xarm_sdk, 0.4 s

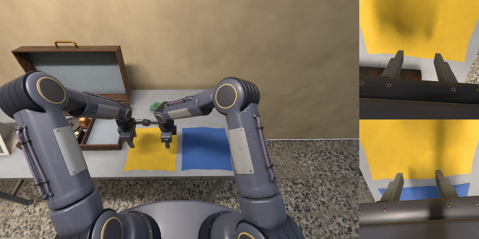R 477 59 82, 0 0 -100, 100 -1 0, 56. L 478 238 82, 0 0 -100, -100 0 0, 55. Base. Head 0 52. Camera 49 1 800, 62 0 -79, 0 -100 0
right.set_servo_cartesian([477.4, 59.1, 81.9, 179.8, 0.2, 89.6])
right.set_gripper_position(436)
left.set_servo_cartesian([478.1, 237.6, 82.4, 179.9, 0.0, -90.1])
left.set_gripper_position(421)
base.move(0.0, 0.0, 0.0)
head.move(0.0, 51.6)

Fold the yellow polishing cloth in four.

right.set_servo_cartesian([478.2, 59.0, 58.2, 179.9, 0.0, 89.6])
right.set_gripper_position(413)
left.set_servo_cartesian([479.1, 237.9, 57.9, 180.3, -0.1, -90.6])
base.move(0.0, -0.1, 0.0)
